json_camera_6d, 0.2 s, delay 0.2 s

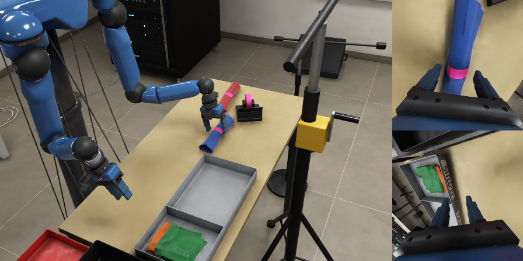R -252 223 1395, 48 75 46, -77 11 62, 40. L 95 -7 1857, 24 83 50, 85 7 -53, 78. Base. Camera 1165, -6 -80 -60
{"right": {"position": [-0.252, 0.223, 1.395], "rotation": [-0.415, 0.652, -0.635, -0.774, 0.113, 0.623], "gripper": 0.040}, "left": {"position": [0.095, -0.007, 1.857], "rotation": [0.474, -0.553, 0.686, 0.848, 0.075, -0.525], "gripper": 0.078}, "base": [0.000, 0.000, 0.000]}

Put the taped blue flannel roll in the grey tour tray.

{"right": {"position": [-0.252, 0.223, 1.395], "rotation": [-0.415, 0.652, -0.635, -0.774, 0.113, 0.623], "gripper": 0.040}, "left": {"position": [0.098, 0.005, 1.866], "rotation": [0.473, -0.553, 0.685, 0.848, 0.074, -0.525], "gripper": 0.078}, "base": [0.000, 0.000, 0.000]}
